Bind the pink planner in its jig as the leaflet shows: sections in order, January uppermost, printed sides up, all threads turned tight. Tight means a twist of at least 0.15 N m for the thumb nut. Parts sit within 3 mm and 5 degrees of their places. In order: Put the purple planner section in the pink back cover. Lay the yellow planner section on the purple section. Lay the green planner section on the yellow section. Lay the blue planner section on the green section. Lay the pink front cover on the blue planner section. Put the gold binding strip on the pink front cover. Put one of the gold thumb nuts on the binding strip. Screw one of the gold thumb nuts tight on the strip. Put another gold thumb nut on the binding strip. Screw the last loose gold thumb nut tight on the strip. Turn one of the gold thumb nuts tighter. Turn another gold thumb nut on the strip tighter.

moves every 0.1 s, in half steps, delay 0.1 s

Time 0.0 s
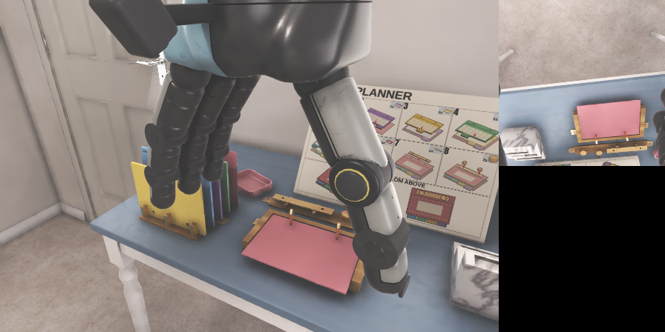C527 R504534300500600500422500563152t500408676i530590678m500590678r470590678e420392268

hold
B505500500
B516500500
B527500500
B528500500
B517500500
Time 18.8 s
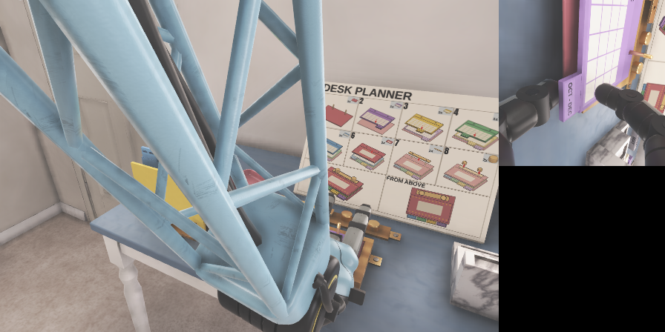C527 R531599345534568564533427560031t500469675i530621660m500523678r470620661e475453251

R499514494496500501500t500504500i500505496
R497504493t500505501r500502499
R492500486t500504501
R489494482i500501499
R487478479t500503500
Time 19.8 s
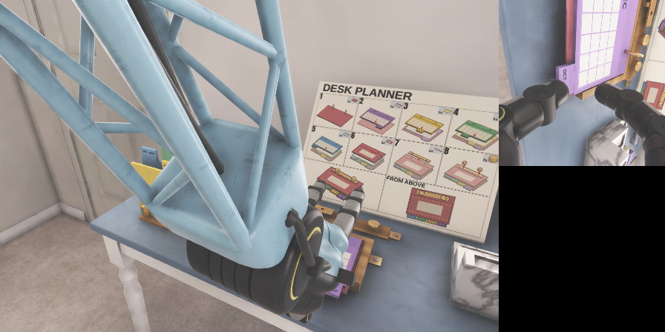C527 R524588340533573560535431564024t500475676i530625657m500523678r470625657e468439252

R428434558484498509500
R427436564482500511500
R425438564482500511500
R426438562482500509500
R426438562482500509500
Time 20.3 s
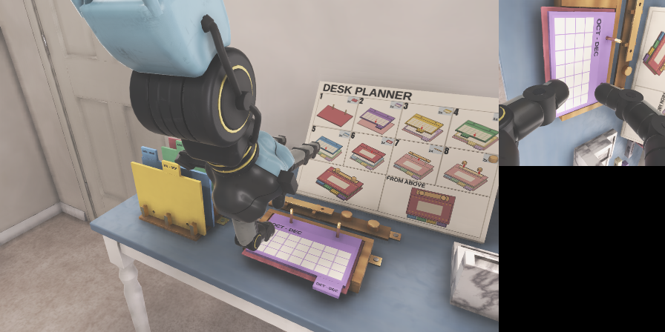C527 R507571354527583549540444573024t500475676i530625657m500523678r470625657e455415273

R426438562482500511500
R425444564482498511500
R425452564479498513500
R420470569477500514500
R416486572475500514500
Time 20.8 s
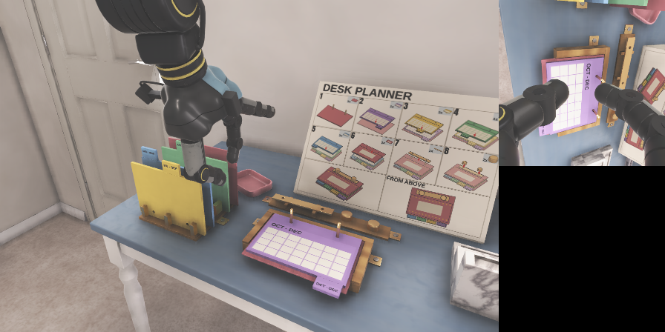C527 R488557370519592535544461581024t500475676i530625657m500523678r470625657e440401287

R415498574473500515500
R415504574471500515500e502510578
R420508569473500515500e511520575
R428512562475498514500e513524572
R445516547482498511500e512524559
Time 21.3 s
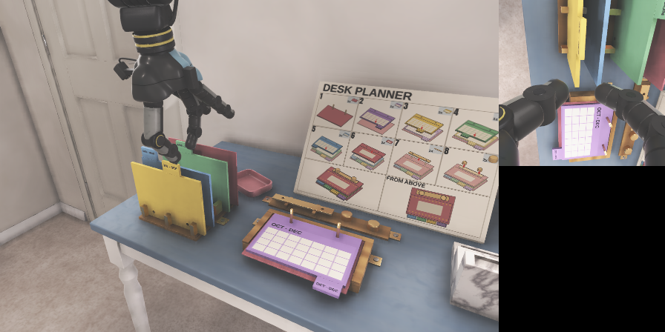C527 R467558387507599512548486587024t500475676i530625657m500523678r470625657e436400307

R464520530489500506500e513522543
R486516512493500503500
R495512503498500502500
R500506500
hold
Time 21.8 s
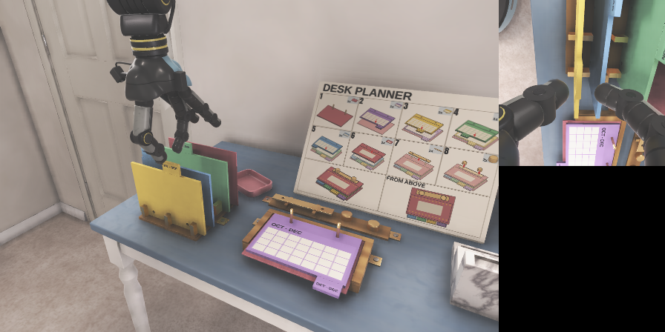C527 R460562393502600504548495588024t500475676i530625657m500523678r470625657e439405317

hold
R500518498t500503500m500498500
R498532498t500506500m500495500
R498538498
R498528500502500498500t500506500m500495500
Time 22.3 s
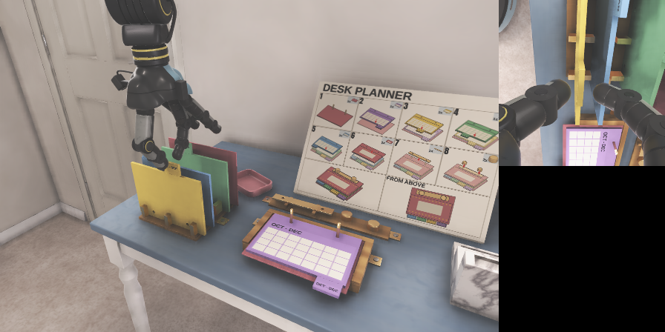C527 R460566393502600504548495588019t500478676i530625657m500520678r470625657e440407319

R500516500t500506500m500495500
Rt500506500m500495500
Rt500506500m500495500
Rt500506500m500495500
Rt500506500m500495500
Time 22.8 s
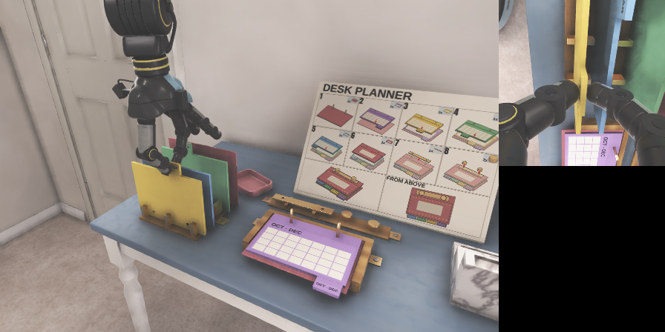C527 R460569393503600505548494588005t500486676i530625657m500514678r470625657e441408321

Rt500505498i500499501m500493497
Rt500513493i500496504m500479489r500496503
Rt500521488i500493506m500466480r500493506
R500498500t500524486i500492507m500464478r500492507
R500488500t500524487i500490508m500464479r500492506
R500476500i500492506r500492506
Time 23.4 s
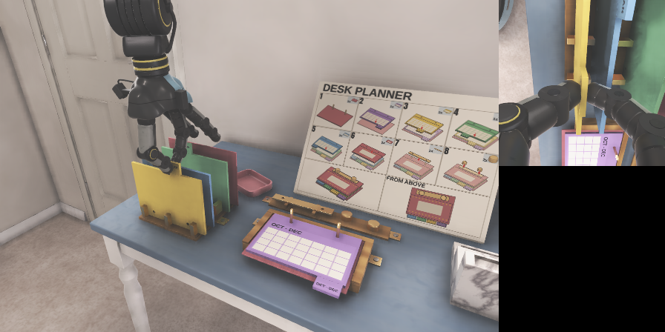C527 R460569393503600505548494588000t500489675i530619662m500512677r470620661e441408321

R500458498r500492506
R505444497i500495503r500492505
R518442489r500492505
R538448480r500496503
R565464465i500496503r500495503e516498446
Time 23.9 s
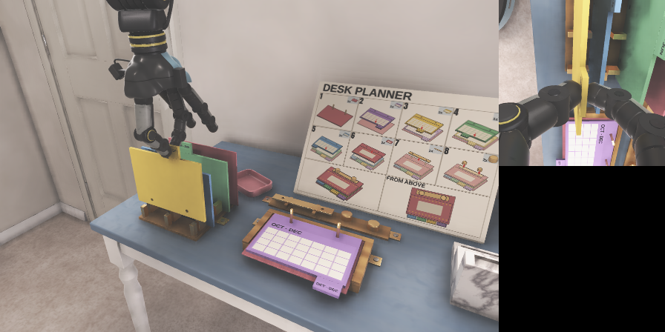C527 R461558392503600505548494588000t500489675i530608670m500512677r470606671e437403315

R587474455i500494503
R601482445i500495503r500499500
R603482446i500499500r500499500
R603482446i500498501r500499500e532518449
R601482445i500497501r500496502e532520449
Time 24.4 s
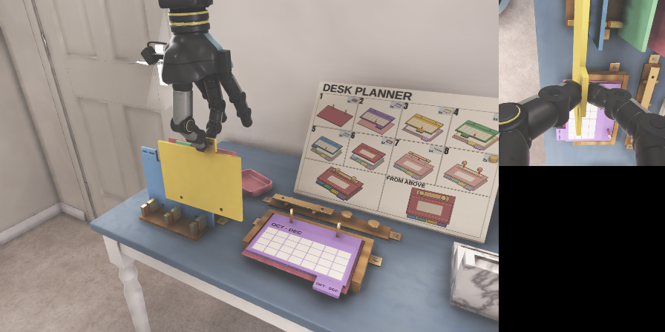C527 R483551380503600505548494588000t500489675i530603673m500512677r470603673e442404301

R597486445502500498500i500496502r500496502
R587490449509500496500i500497501r500496502
R568498449518500489500i500496502
R554504451527500485500
R541510451532500481500i500496501r500498501
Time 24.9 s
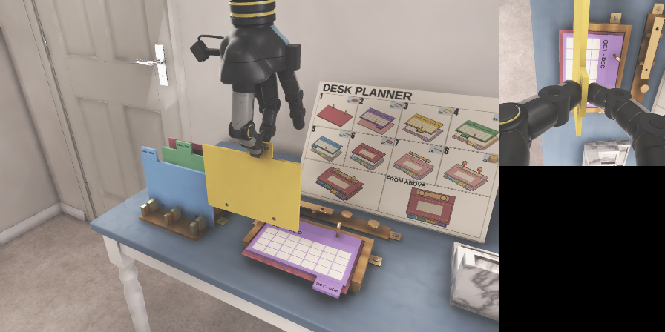C527 R506549367505599511547487587000t500489675i530598675m500512677r470598675e448407287

R539512454536500480500
R536514456538500480500
R535516455538502480500
R528520460538502480500
R522524467538500480500
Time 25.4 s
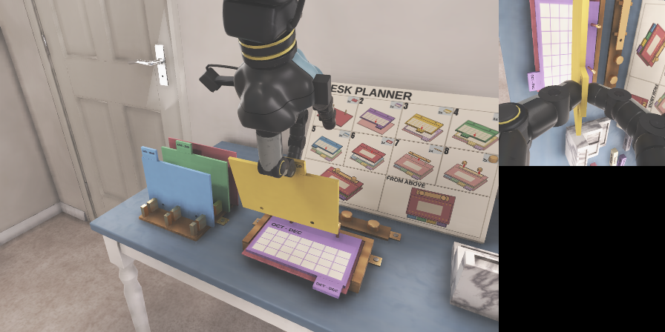C527 R516552355521589539543455579000t500489675i530594676m500512677r470596676e448410264

R513530476538500480500
R505536485538500480500
R499540492538500480500
R499540494540500481500e533616398
R497540491540500481500e531618410
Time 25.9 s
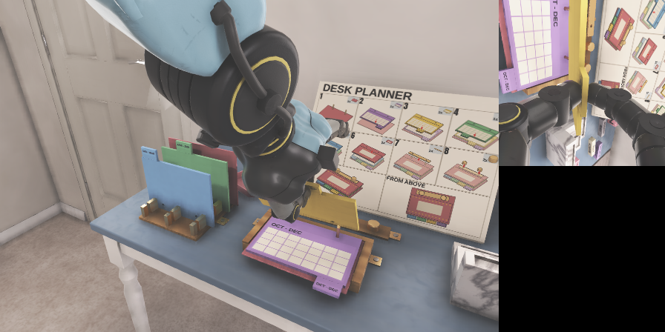C527 R520559350535568564532427560000t500489675i530594676m500512677r470596676e454428238

R497540493540500481500e531616430
R496542497540500483500e534612449
R497544495540500483500e534610468
R497544495538500480500t500522488m500463478r500499500e536606482
R499542496538500480500e539602499
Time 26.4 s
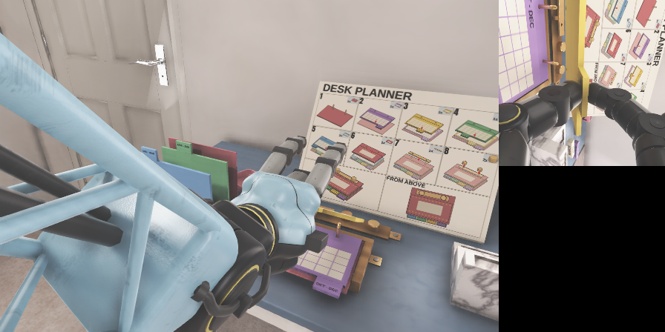C527 R520569349544537582519407532000t500489675i530594676m500512678r470596676e462455223

R501542496538500482500e542600516
R501544494538500482500e541602522
R499544496533500484500e530612512
R500542498529500485500
R500538498520500489500
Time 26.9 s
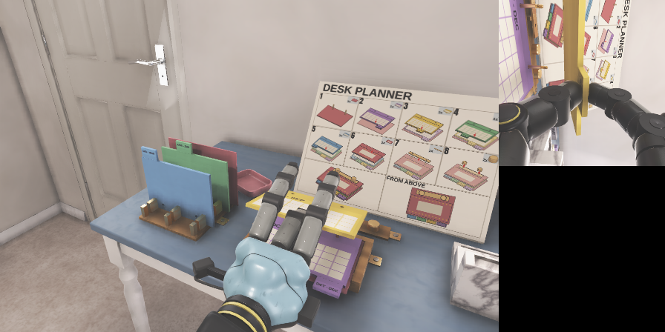C527 R520579348547503588503400501000t500489675i530594676m500512678r470595676e472481225

R500536498
R500526500504500499500
R500516500
R500506500
hold
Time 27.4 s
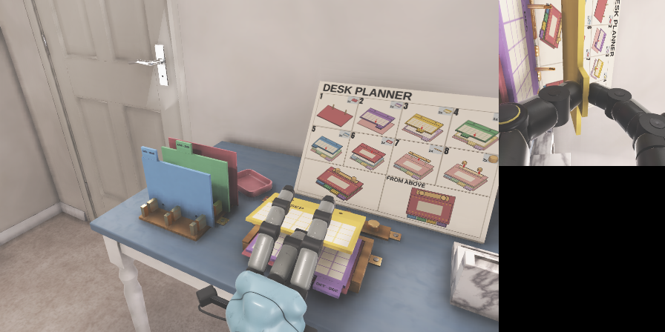C527 R520587347546492588499400491000t500490675i530594676m500512678r470595676e473496225

hold
hold
R498508502500502500500
R498516502
R498516502
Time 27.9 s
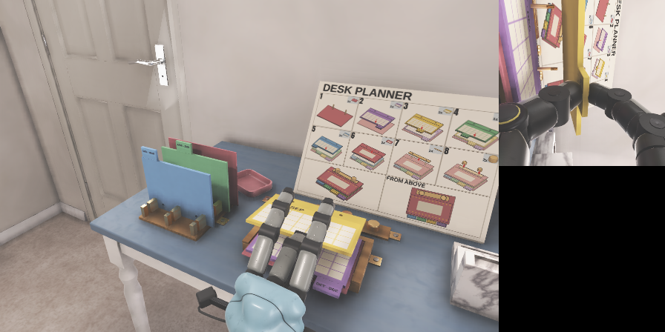C527 R520587347547492588499400492000t500490675i530594676m500512678r470595676e473496225

R500510500
R498508500
R500508500
hold
R500502502
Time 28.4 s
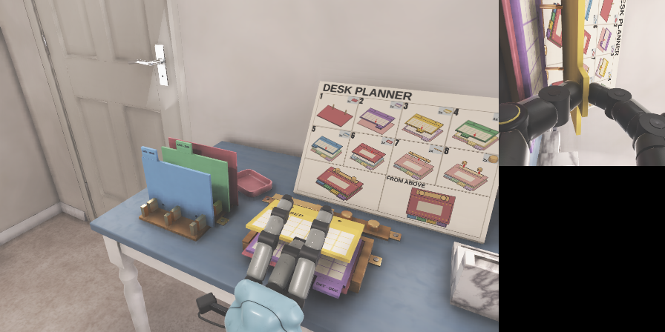C527 R520591347547492588499400492000t500490675i530594676m500512678r470595676e474499225

R500500500
hold
R500500498498500500500
R498500500
hold
R497498504500500502500
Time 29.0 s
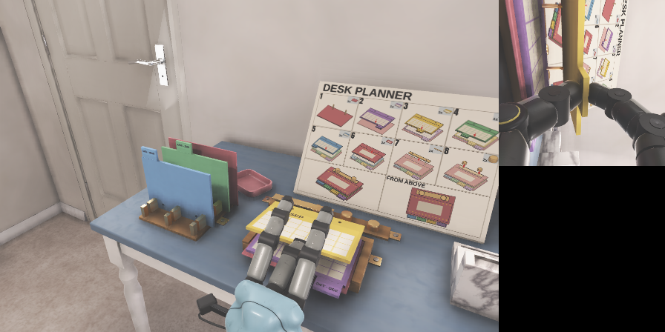C527 R520591347547493588499400493000t500490675i530594676m500512678r470595676e474499226

R499498504
R502498502498500502500
Rt500521489m500462477r500499500
R502498500498500502500
hold
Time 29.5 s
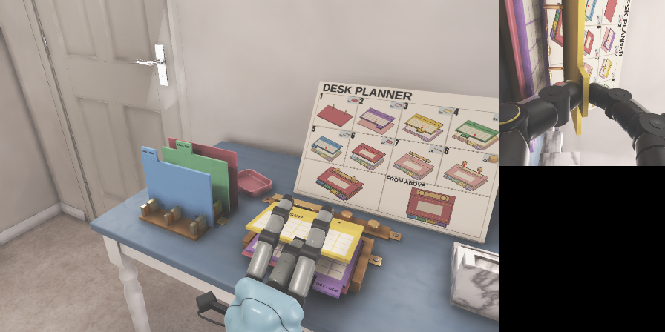C527 R520591348547495588500400494000t500490675i530594676m500512678r470595676e474497226

hold
hold
R502498502485500505500t500511495m500479490
R501496504471500513500t500499500m500499500e503418519
R503494507465500516500m500501500
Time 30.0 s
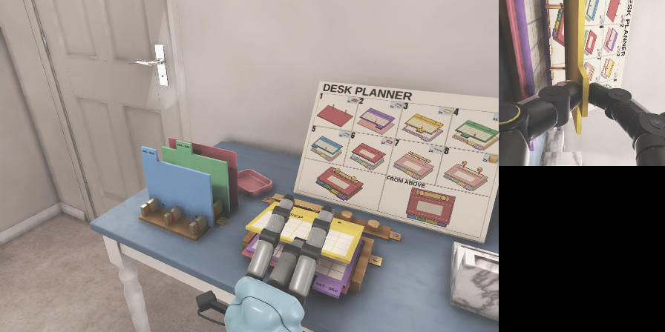C527 R520591347547499588502400498000t500489675i530594676m500512678r470594676e474494227

R505500507464500518500
R504502509464500518500t500500499
R502504511464500518500t500499500i500502499m500500499r500502499
R503508509464500518500t500495500i500504498m500504500r500504498
R504514509464500518500t500489500i500516491m500509500r500517491
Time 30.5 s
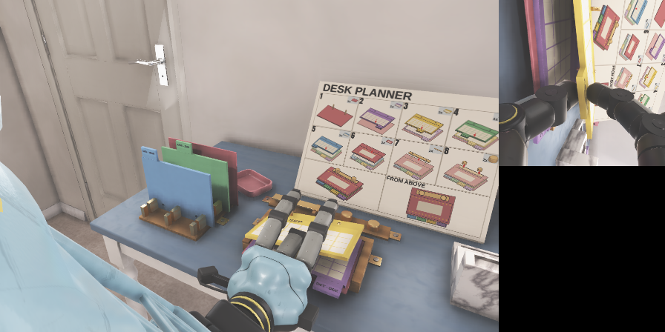C527 R521592349545532583516405528004t500487675i530595676m500514678r470594676e475469237

R503516509464500518500t500486500i500520489m500510500r500520489
R503516507464500518500t500487500i500517490m500505500r500517490
R503516507464500518500t500490500i500515490r500514490
R503518507467500516500i500510492r500511492
R501518504475500512500t500498500i500508494r500509493
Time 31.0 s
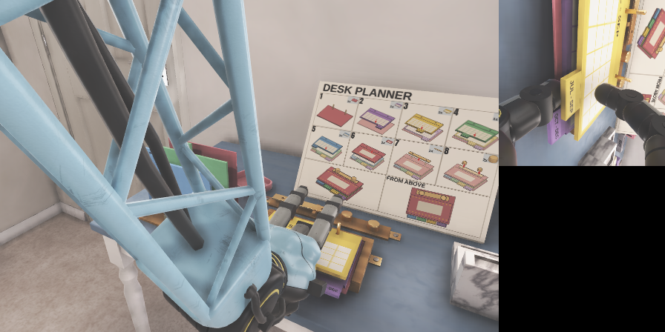C527 R521596350538559571529419551027t500473676i530614665m500523678r470614665e475451256

R500518500487500506500i500504496
R497510495t500502500
R496504491t500504500
R493498484t500505500i500505496
R489494480t500505500i500505496
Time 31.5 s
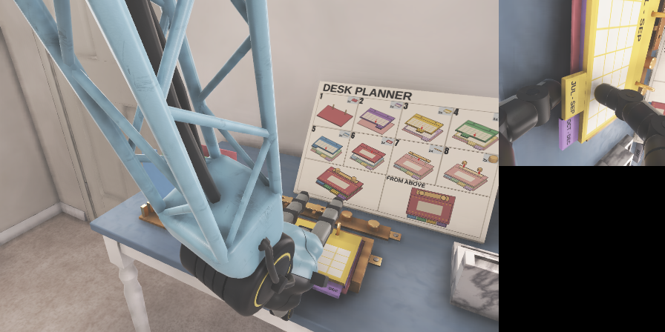C527 R521601350533571562534429562029t500470676i530620661m500522678r470625657e475447263

R486474475e481478470
R484450479
R477426494496500501500
R467416516491498504500
R457418545486498508500
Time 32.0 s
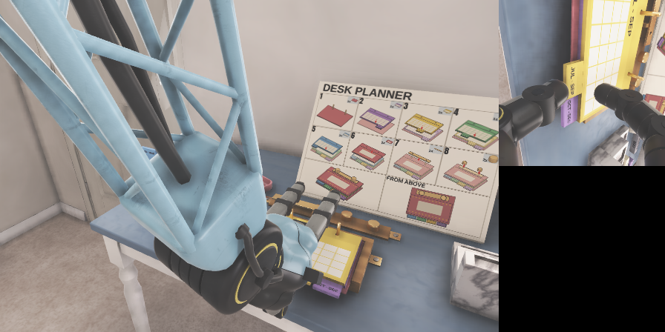C527 R517591345534571561534430563024t500475676i530624657m500522678r470625657e469438259

R450422564482500511500
R445426577479500513500
R443426581477500512500
R443426579477500512500
R443428579477500512500
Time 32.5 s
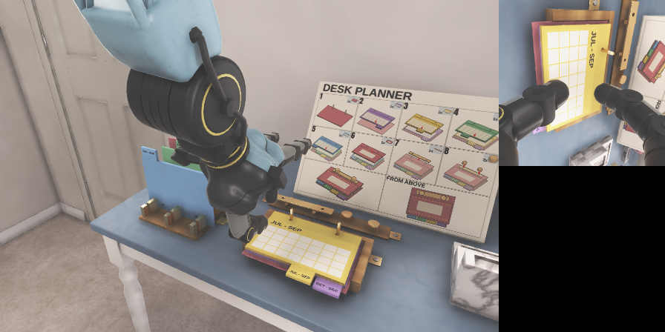C527 R506574358528581551539442571024t500475676i530625657m500522678r470625657e454414279

R441434581480498511500
R440444583480498511500
R437464588477500512500e465478571
R434482594477500512500e479494580
R434498594479500513500e489506585
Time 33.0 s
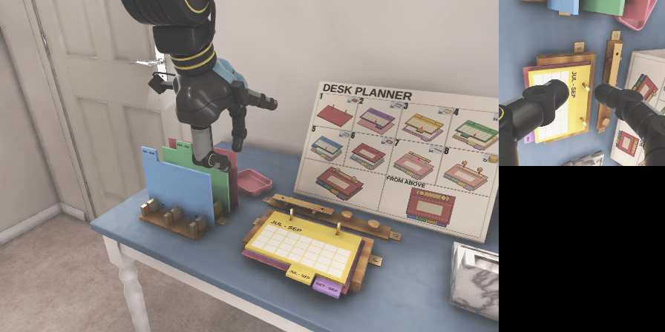C527 R490557380518592534544462581024t500475676i530625657m500522678r470625657e439401298

R432502593480500511500e493514586
R430506595480500511500e496520587
R430504597480500511500e498526587
R432506593480500511500
R438508586480500511500
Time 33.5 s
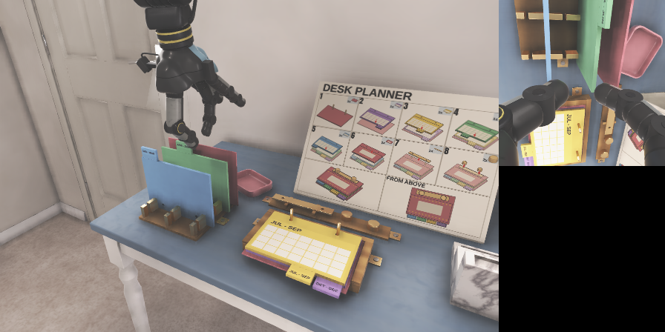C527 R472557404509598516548482586024t500475676i530625657m500522678r470625657e438405320

R451514566484500507500
R467520545491500504500e496526554
R484518521e498516532
R495512507500500502500e501508514
R500508498e502504502
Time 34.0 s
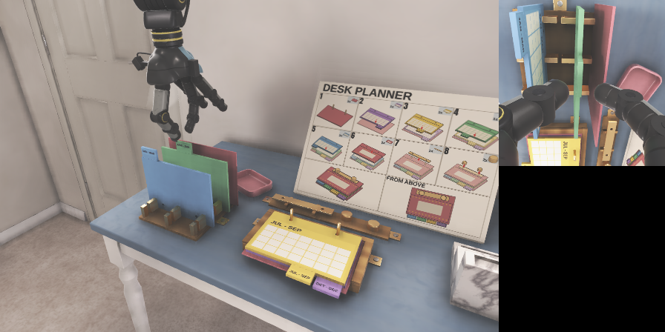C527 R462561419503600504548495587024t500475676i530625657m500522678r470625657e437412336

Re500502500
R500500500
hold
Rt500501500m500499500
R500514498500498500500t500504500m500496500
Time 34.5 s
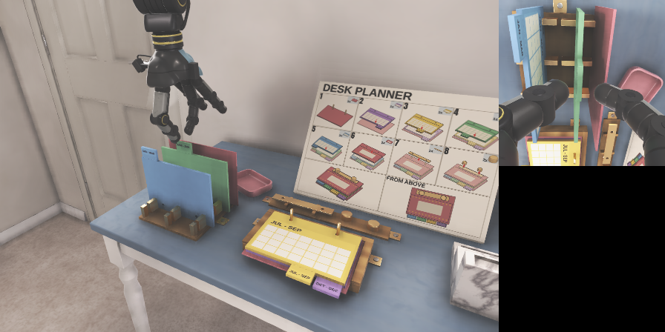C527 R461562419502600504548495587024t500475676i530625657m500522678r470625657e438412337

R500528498500498498500
R502534500t500504500m500496500
R500528500t500504500m500496500
R498516500t500504500m500496500
Rt500504500m500496500
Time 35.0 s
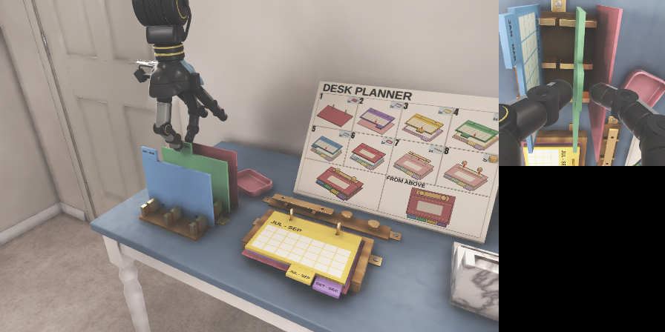C527 R462568419503600504547495588015t500479675i530625657m500518678r470625657e439415339

Rt500504500m500496500
R500500498t500504500m500496500
Rt500504500m500496500
Rt500504500m500495500
Rt500499500m500499500
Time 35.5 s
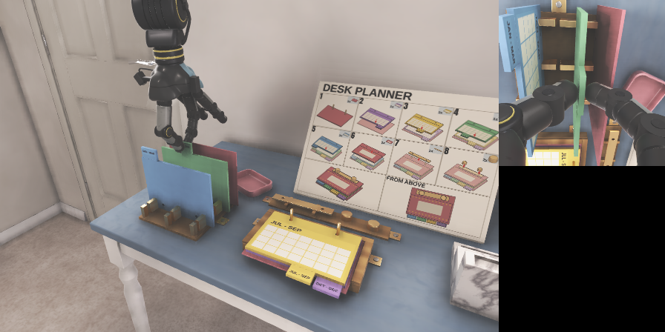C527 R461569419503600505547495588004t500485676i530625657m500512678r470625657e439415340

Rt500507497i500498501m500487494r500498501
Rt500516492i500495504m500474486r500495504
R500492500t500524487i500493506m500465478r500492507
R500478500i500492506m500467480r500492506
R502458500t500523488i500492506m500466480r500492506
R502444498i500492506r500492506
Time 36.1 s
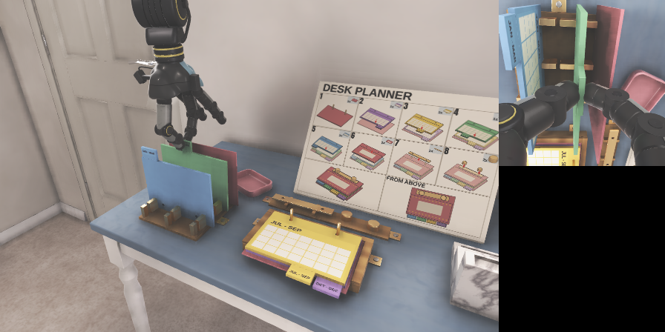C527 R461567419503600504548495588000t500487674i530618662m500509677r470618663e438414339

R518440491i500492505r500492505
R536448480i500492505r500492505e508482459
R565462465i500492505r500492505
R587472455i500492505r500492505
R601480447i500492505r500492504
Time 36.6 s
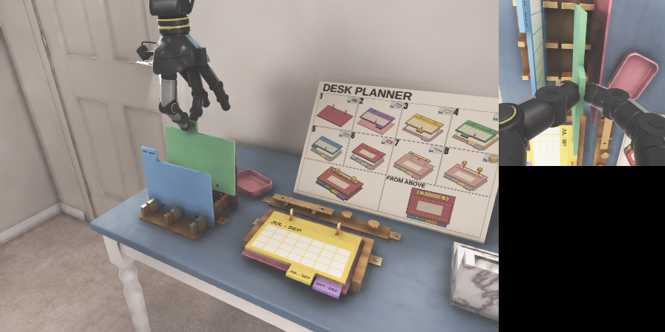C527 R469554415503600505547494588000t500487674i530606670m500509677r470606671e438409330

R603482446i500493504r500495502
R606482444
R601482445r500497501e535514452
R592486440505500497500
R581490433509500496500
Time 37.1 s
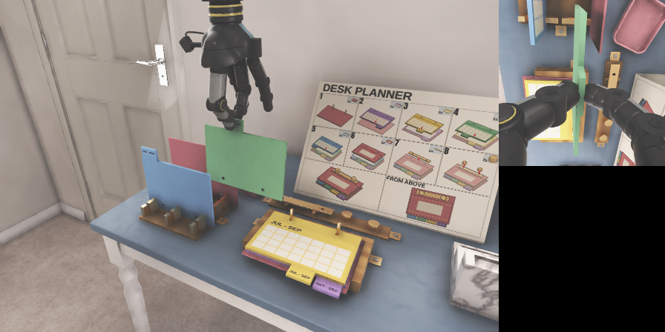C527 R494549401503600505547495588000t500487674i530598675m500509677r470598675e446411318

R557496421518500491500
R532504414525500484500
R514510411530500483500
R507508418529500485500
R505510426527500487500
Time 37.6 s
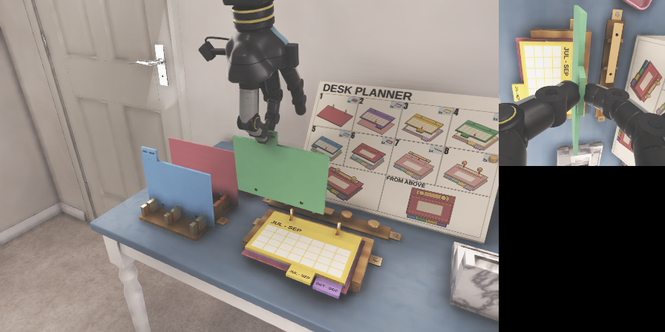C527 R508549382512597521546476586000t500487674i530597676m500509677r470596676e446407298

R504510432525500486500
R504510436525500486500
R503510438525500488500
R502516442526500489500
R504520446529500485500
